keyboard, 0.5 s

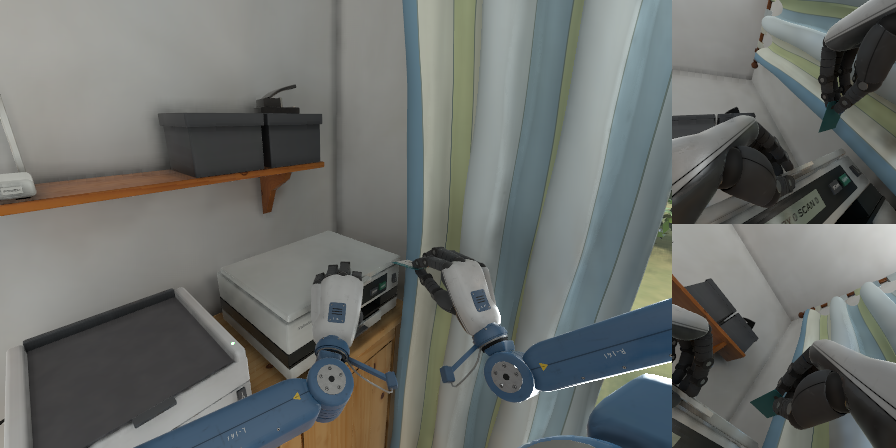R 207 346 660, -35 13 93, -4 -99 12, 0, tips 22 59 176, 30 76 178, 6 75 178, -17 71 173, -39 74 155. L 40 407 666, 12 34 93, -5 94 -33, 7, tips 22 -57 176, 30 -83 178, 6 -88 177, -18 -86 173, -39 -83 155. Camera 586, 0 33 94, 100 0 0

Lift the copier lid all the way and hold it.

L> a2 r52 w2 k5 l5 x7
